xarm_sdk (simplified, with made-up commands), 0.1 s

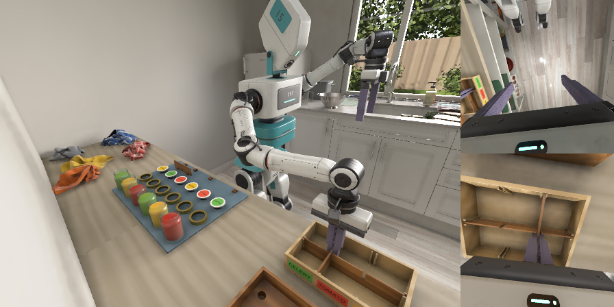R 566 -446 897, 1 1 -100, -100 2 -1, 4. L 471 22 1181, 0 0 -100, 0 100 0, 128. Base. Camera 683 -926 1419, -66 62 -42, 70 71 -7
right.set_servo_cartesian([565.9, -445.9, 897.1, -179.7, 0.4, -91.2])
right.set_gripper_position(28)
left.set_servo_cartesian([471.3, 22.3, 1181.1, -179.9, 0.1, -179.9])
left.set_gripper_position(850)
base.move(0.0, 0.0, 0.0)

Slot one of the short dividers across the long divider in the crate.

right.set_servo_cartesian([565.9, -445.9, 896.1, -179.7, 0.4, -91.2])
right.set_gripper_position(161)
left.set_servo_cartesian([471.4, 22.1, 1181.0, -180.0, 0.0, -179.9])
base.move(-0.2, 0.0, 0.0)
